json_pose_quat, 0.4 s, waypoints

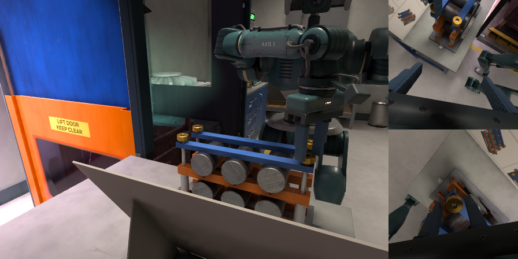R 537 53 215, 0 1 -100, 83 -55 -1, 42. L 384 227 304, 17 -53 -83, -95 -31 0, 110. Base. Camera 1037 63 417, -83 -46 -31, -48 88 -2
{"right": {"position": [0.537, 0.053, 0.215], "rotation": [0.004, -0.882, -0.472, -0.002], "gripper": 0.042}, "left": {"position": [0.384, 0.227, 0.304], "rotation": [0.169, 0.775, -0.562, 0.234], "gripper": 0.110}, "base": [0.000, 0.000, 0.000]}

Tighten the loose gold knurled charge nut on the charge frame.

{"right": {"position": [0.494, 0.025, 0.283], "rotation": [0.007, -0.881, -0.474, -0.006], "gripper": 0.082}}
